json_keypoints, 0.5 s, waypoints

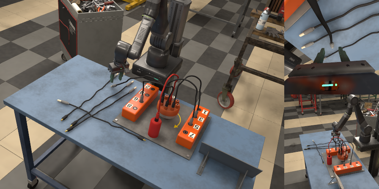R 426 -97 85, -8 -14 -99, 88 -47 0, 46. Base. Camera 1569 529 1028, -73 -29 -62, -46 88 14
{"arm": {"points": [435.2, -79.8, 203.9, 396.7, -81.4, 85.5, 455.2, -112.3, 85.4]}, "base": [0.0, 0.0, 0.000]}

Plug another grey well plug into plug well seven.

{"arm": {"points": [432.5, -88.5, 155.4, 402.6, -94.0, 36.9, 445.4, -116.1, 36.9]}}
